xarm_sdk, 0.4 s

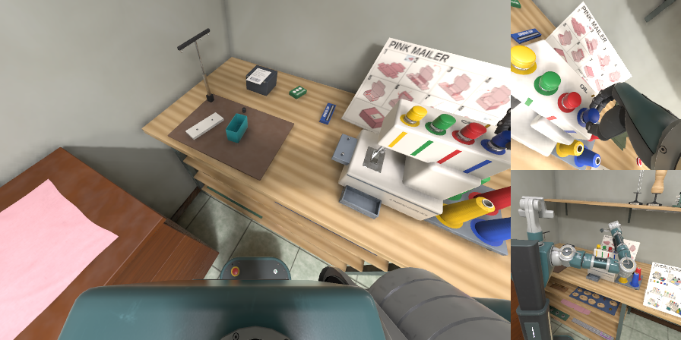R 356 -525 279, -7 -14 -99, 90 -43 0, 25, tips 15 24 124, 24 64 126, 6 63 125, -10 43 56, -22 41 51. Base. Head 0 59. Camera 118 -6 540, 52 0 -86, 0 -100 0
arm.set_servo_cartesian([356.4, -525.0, 279.0, -179.7, 9.2, 64.6])
arm.set_gripper_position(219)
arm.move_thumb(15.0, 23.9, 124.4)
arm.move_index(24.0, 63.9, 125.5)
arm.move_middle(6.2, 63.4, 125.4)
arm.move_ring(-10.5, 43.1, 55.7)
arm.move_little(-22.0, 41.4, 50.8)
base.move(0.0, 0.0, 0.0)
head.move(-0.1, 58.8)

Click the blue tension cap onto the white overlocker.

arm.set_servo_cartesian([356.5, -524.6, 285.5, -180.0, 6.2, 64.6])
arm.set_gripper_position(263)
arm.move_thumb(15.9, 21.0, 124.7)
arm.move_index(24.2, 67.2, 125.7)
arm.move_middle(6.2, 66.6, 125.7)
arm.move_ring(-10.7, 43.4, 55.5)
arm.move_little(-21.5, 41.4, 50.8)
